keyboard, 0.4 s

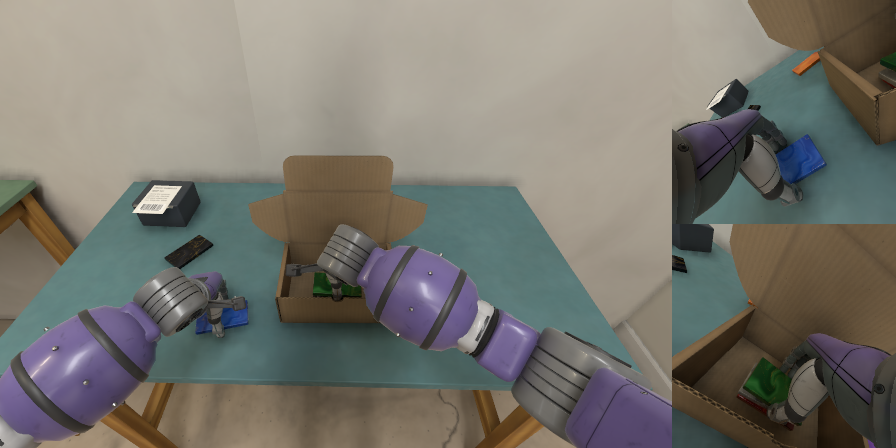R 3 533 414, 0 100 0, 1 0 100, 50, tips 15 13 125, 21 78 126, 3 78 125, -13 74 122. L -230 561 357, 0 100 0, 23 0 -97, 66, tips 15 -6 125, 21 -87 126, 4 -87 125, -12 -88 121. Base. Head 0 42. Camera 579, 0 67 74, 100 0 0

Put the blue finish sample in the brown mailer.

R> f6 z6 thumb 0 -14 1 index 0 10 1 middle 0 8 1 ring 0 5 0 L> d1 f4 x28 thumb 0 -7 0 index 0 4 -1 middle 0 3 -1 ring 0 6 0
